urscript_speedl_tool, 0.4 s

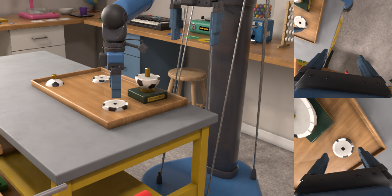R -96 358 1089, 0 100 0, 13 0 -99, 94. L 113 150 854, 0 100 0, 79 0 -61, 94. Base. Camera 426, 0 34 94, 100 -1 0

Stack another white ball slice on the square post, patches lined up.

speedl(in_tool([-0.001, 0.000, 0.045, 0.00, 0.00, 0.00]), a=5) # right
rq_move(1) # right
speedl(in_tool([0.000, 0.000, 0.000, 0.00, 0.00, 0.00]), a=5) # left
rq_move(0) # left
set_base([0.000, 0.000, 0.000])
